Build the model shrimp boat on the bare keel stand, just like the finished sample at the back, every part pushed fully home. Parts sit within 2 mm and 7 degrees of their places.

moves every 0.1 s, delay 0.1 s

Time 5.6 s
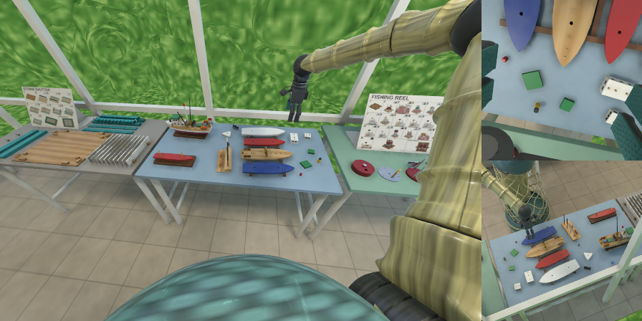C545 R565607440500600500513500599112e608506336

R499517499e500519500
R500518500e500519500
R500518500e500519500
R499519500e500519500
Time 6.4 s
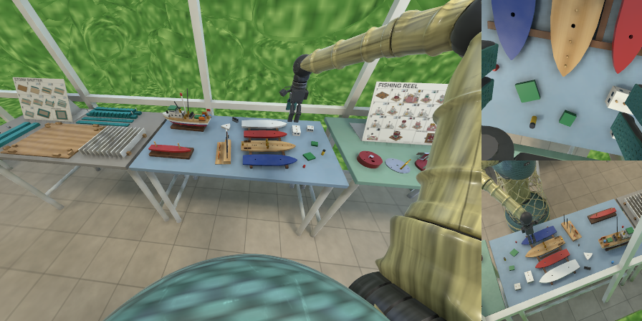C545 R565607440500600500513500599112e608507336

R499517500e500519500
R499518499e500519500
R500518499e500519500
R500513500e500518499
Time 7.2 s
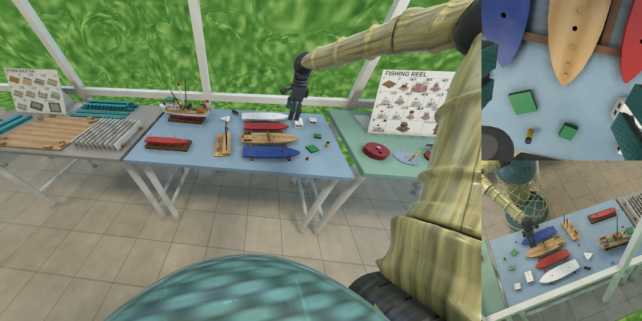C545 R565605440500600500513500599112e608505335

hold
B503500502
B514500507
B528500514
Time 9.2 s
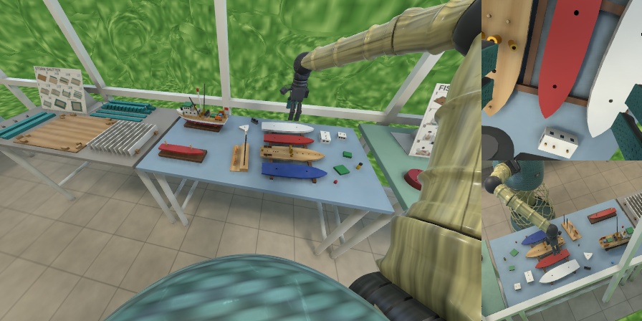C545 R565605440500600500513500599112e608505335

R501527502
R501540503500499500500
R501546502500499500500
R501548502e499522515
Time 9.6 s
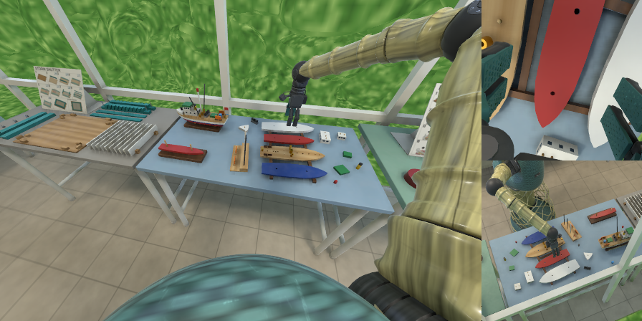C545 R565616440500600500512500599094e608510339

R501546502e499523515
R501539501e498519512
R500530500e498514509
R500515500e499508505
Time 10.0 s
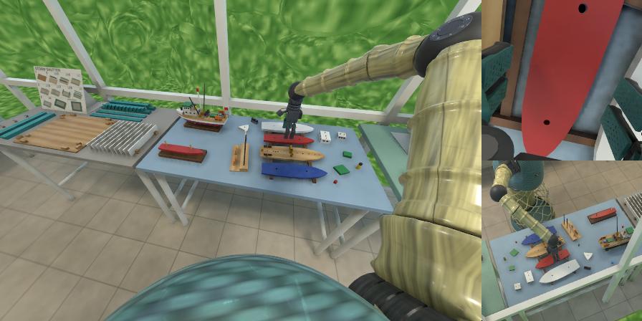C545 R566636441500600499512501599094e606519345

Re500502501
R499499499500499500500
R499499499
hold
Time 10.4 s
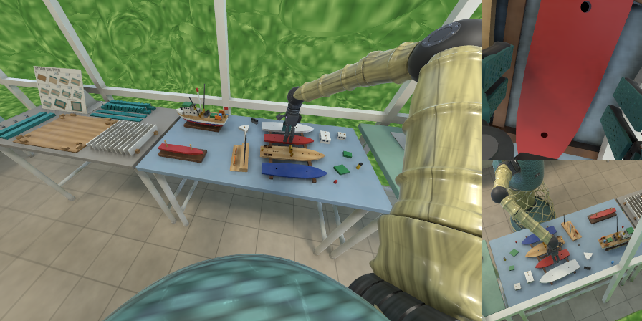C545 R566640441500600500511500599094e606521347

R500500500
R500506500
R500512501
R500513501500500499500
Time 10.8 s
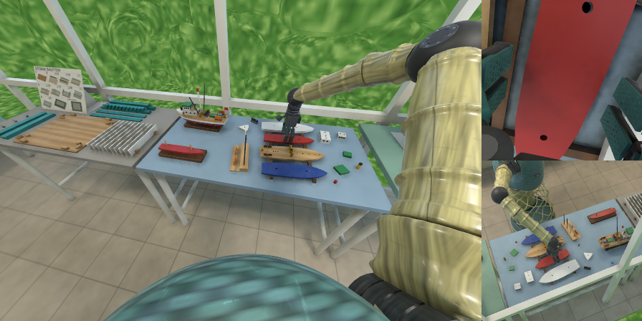C545 R566643442500600499511501599094e606522348

R500509500
R500504499
hold
hold
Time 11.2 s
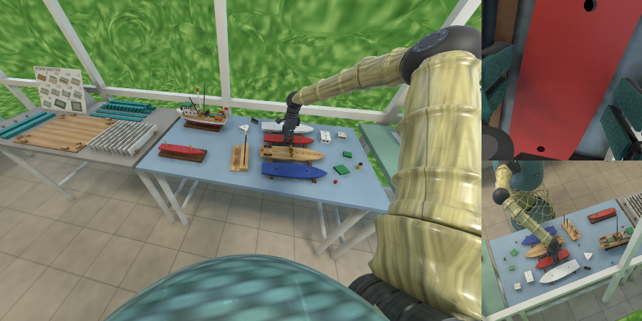C545 R566646442501600499511500599094e605523348

R499499500500500500460
R499499500500500500460
R500499500501500500460
R500500500501500500460
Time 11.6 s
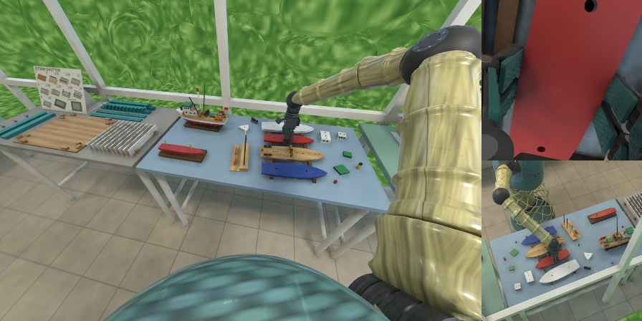C545 R566646442501600500511500599076e605523348

R500500500500500500490
R499500500500500500490
R499500500500500500490
hold
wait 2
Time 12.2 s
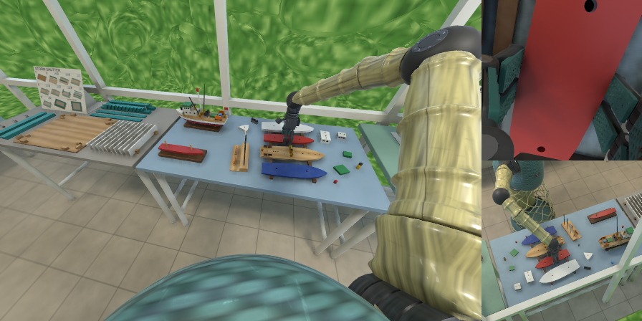C545 R566646442501600499511501599075e605523348

hold
R498484501
R493469502
R481460504e493484495
R468461506e484485500
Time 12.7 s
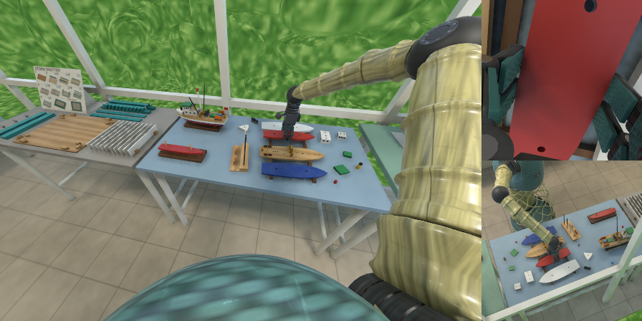C545 R564637442500600500511500599075e604520347

R457469507500501500500e475486504
R451478504e470490507
R448484502500501500500e468492508
R447486501500501500500e467493508
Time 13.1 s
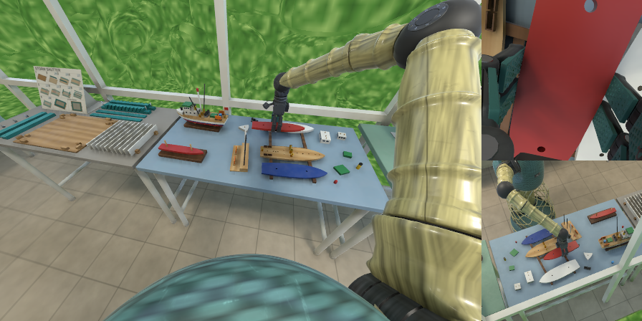C545 R542624445501600500512500599075e591513349

R446490499500501500500e466495508
R445492497500501500500e466496507
R446493496e466496506
R446493495500501500500e466497505
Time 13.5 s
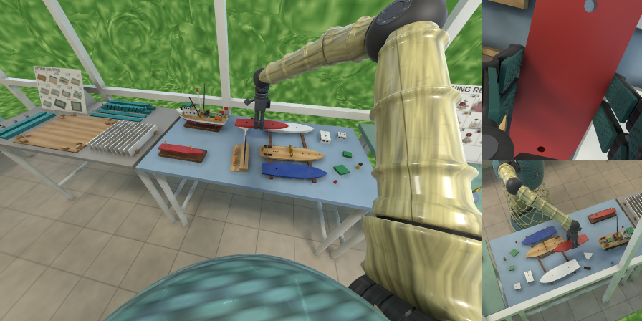C545 R518621444501600499514500599075e575511353

R446494494
R446495493500501501500
R446495492501501501500
R446496490501501500500
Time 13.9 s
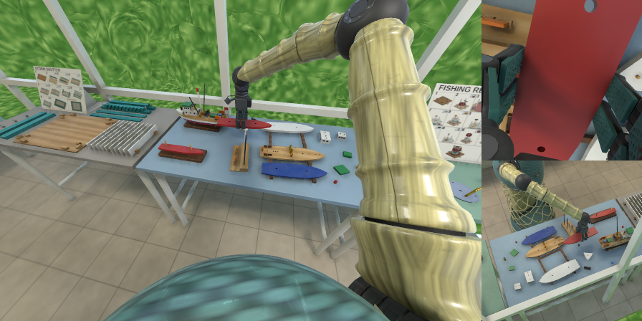C545 R494618441501600500516500599075e559510354

R446497489500501500500e466502502
R446497489500501500500
R448498488500501501500
R447498487500501501500
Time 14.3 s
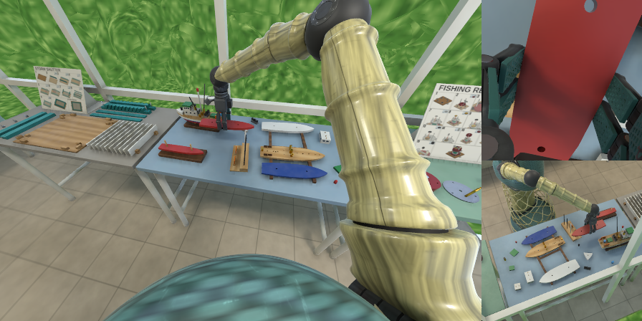C545 R473618437501600500517500599075e547511355

R447497486
R447499485500501500500e465505497
R448500483e466506497
R449501482500501500500e465506495
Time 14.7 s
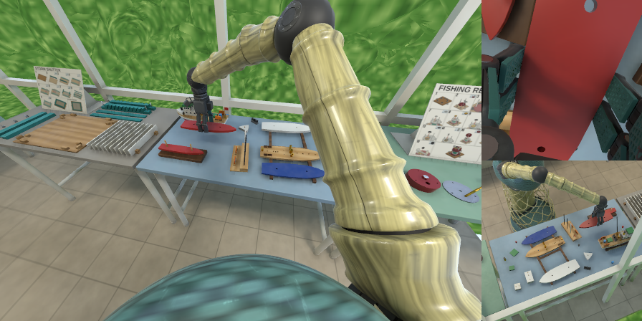C545 R450617431501600499519500598075e530513354

R450501481e465506493
R450503479500501501500e466507493
R451506477e466507492
R455510476501501500500e468508492
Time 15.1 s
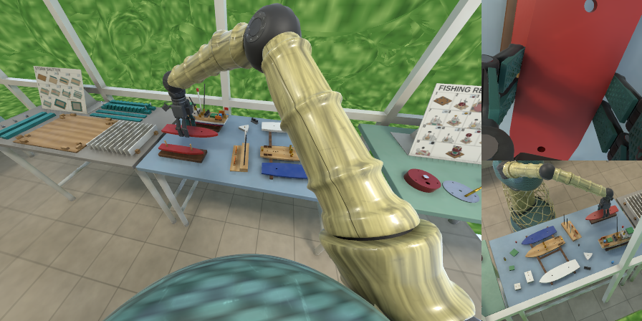C545 R425619421501600499520501598075e510517351

R467516479
R480519486
R492512493
hold
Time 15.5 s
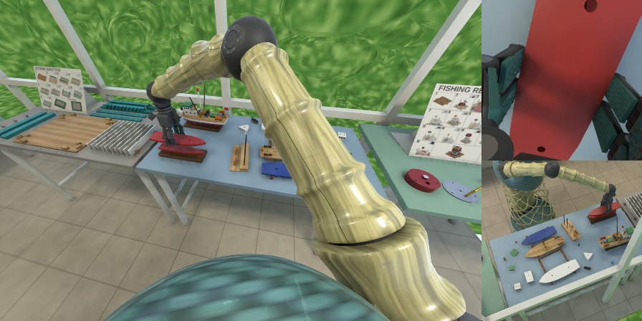C545 R414626414502600500521500598075e502520349

hold
hold
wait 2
R501500500
hold
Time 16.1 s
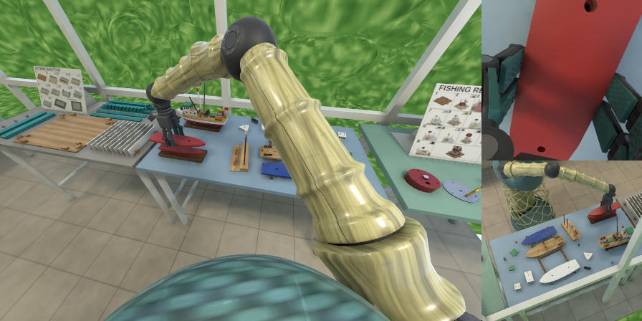C545 R414626414501600500521500598075e503520349

hold
hold
R500502499499500500500
R501504499
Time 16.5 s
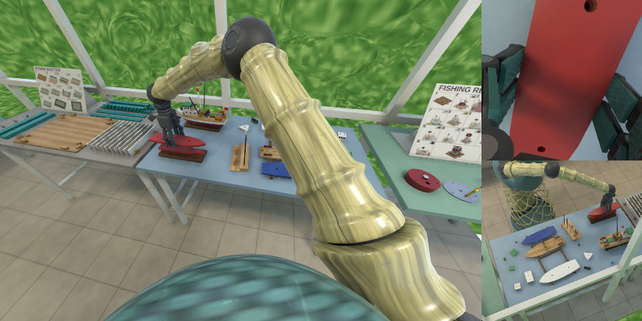C545 R415626415501600499521500598075e503520350

R501506500
R500506500
R500504499
R500502500
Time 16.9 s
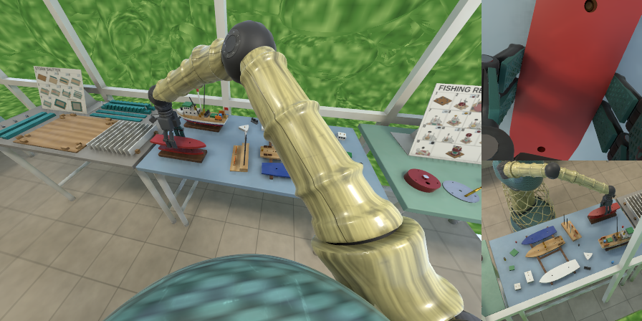C545 R415629414501600499521501598075e503522350

hold
hold
R500505500
R500510500
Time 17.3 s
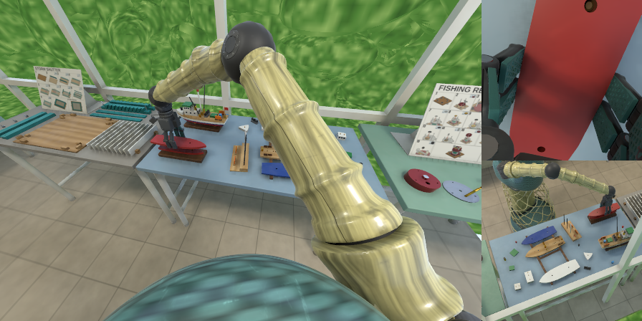C545 R415630415501600499521501598075e502522350

R500513500
R500512500
R500512499
R500512500500500501500
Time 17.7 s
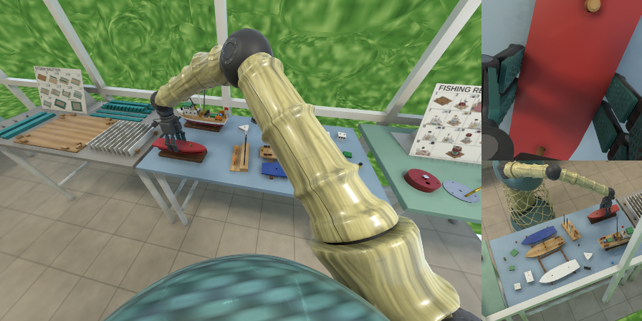C545 R415635415501600499521501598075e501525351

R500510500
R501507500
hold
hold
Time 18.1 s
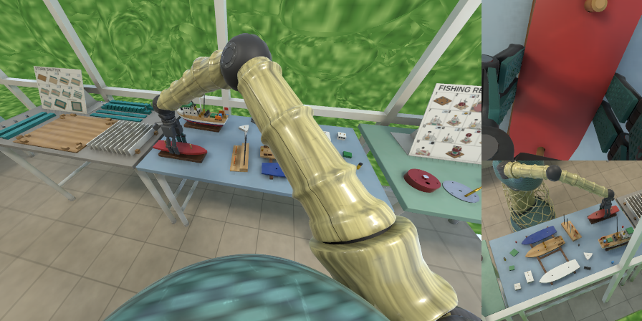C545 R415639415500600499521501598076e501527352

R500501499
R500500499500500500510
R500500500500500500509
hold
hold
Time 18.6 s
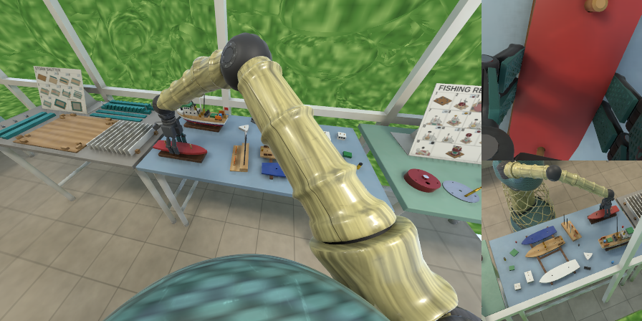C545 R415638415500600499521501598075e501526352

hold
hold
R500497499
R500487499
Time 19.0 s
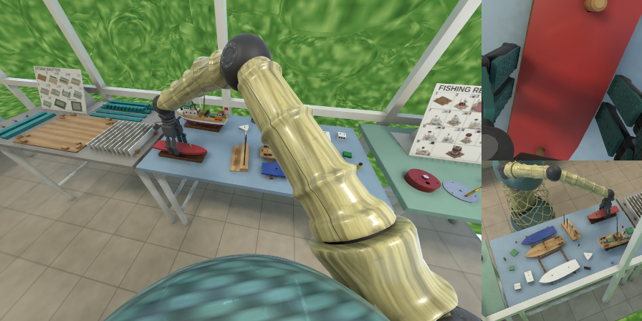C545 R415638414500600499521501598085e501526352

R501475500
R502463500
R505456499500499500500e511477493
R513453497e519472493
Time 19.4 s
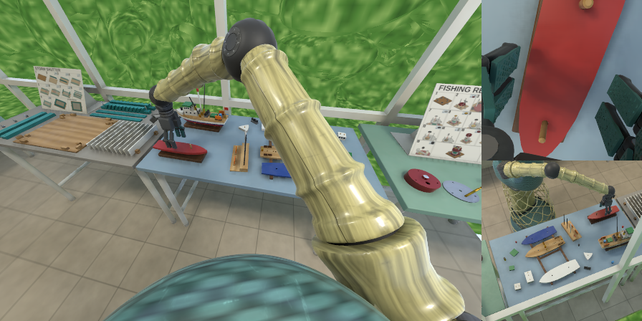C545 R416623414500600499520501598085e505518349

R522454495500499499522e525468492
R533461492e532466491
R542471490499499500500
R548479489
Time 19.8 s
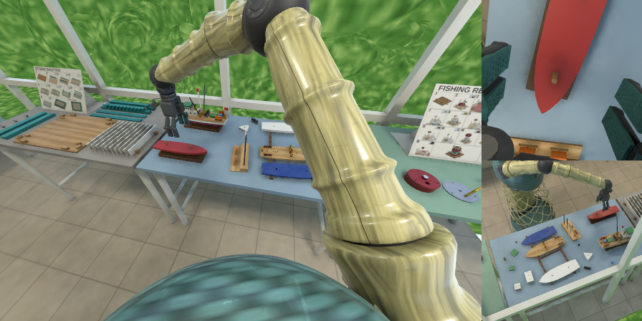C545 R430606411501600500519500598107e519503345

R551485488
R552491488500499499500
R553494488
R553496488499499500500e546483492
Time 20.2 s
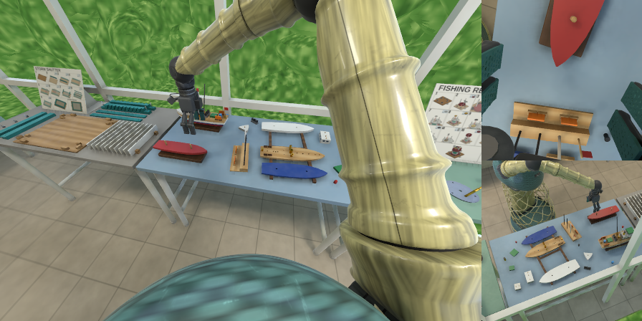C545 R452601406501600500518499598107e538491340

R553498487e547487492
R553500487499499499500e544488490
R553501487
R553502488
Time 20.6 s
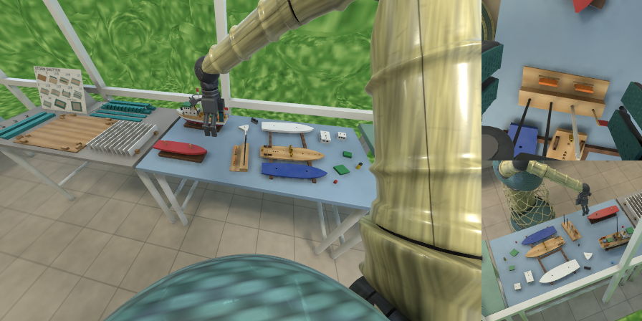C545 R476601400501600500516500599107e558485335

R553503488499499500500
R553505487
R552506488500499499500e542496486
R551505488500499499500
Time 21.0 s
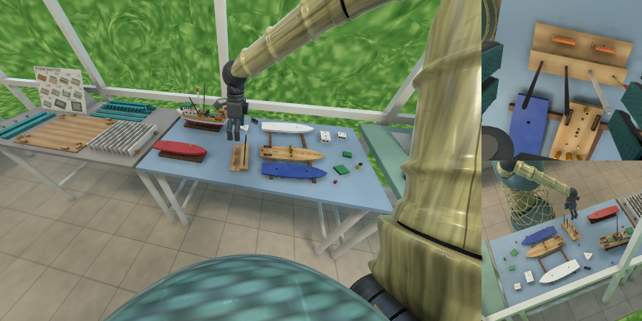C545 R499603394500600500515500599107e577482328

R552507487
R552508487500499499500
R551509488
R550511488e540506485
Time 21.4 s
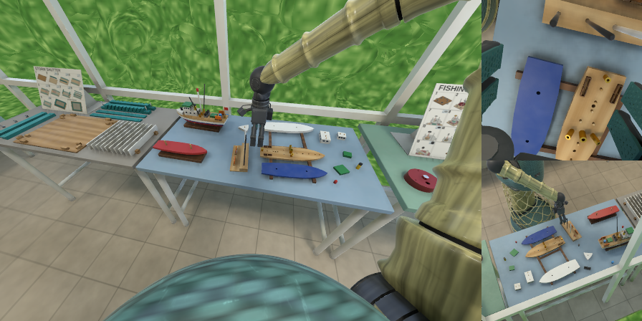C545 R522606389500600500514500599107e594481320

R550514488499499500500e540508485
R550517489e535508485
R547520489500499499500e532509487
R543526489e528511492
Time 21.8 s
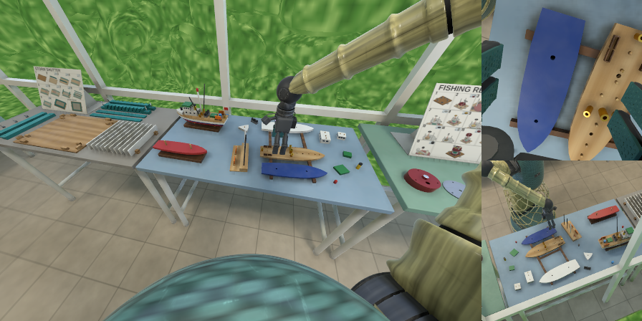C545 R544614383500600500512500599107e611485314

R540533491e522513497
R531541493e513515506
R521545495500499499500
R512543497
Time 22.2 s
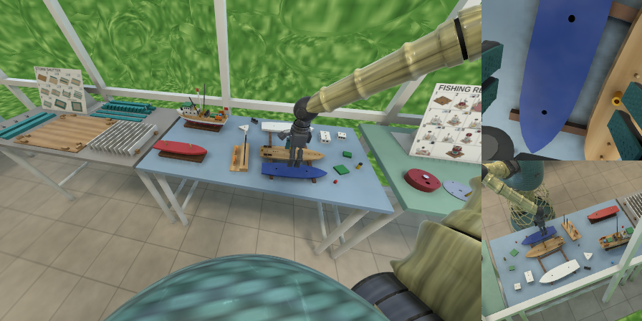C545 R558631380500600500511500599107e618492316

R505536498
R501521499
hold
hold
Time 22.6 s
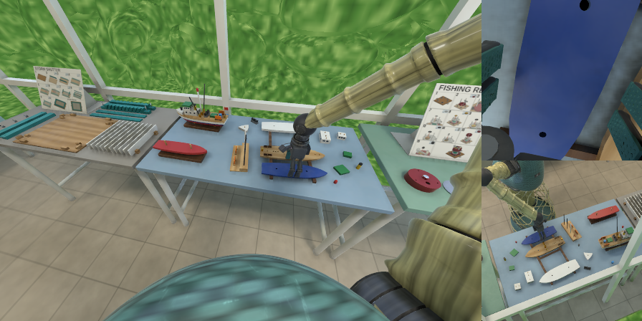C545 R559642380501600500511500599107e615495321

hold
hold
hold
hold
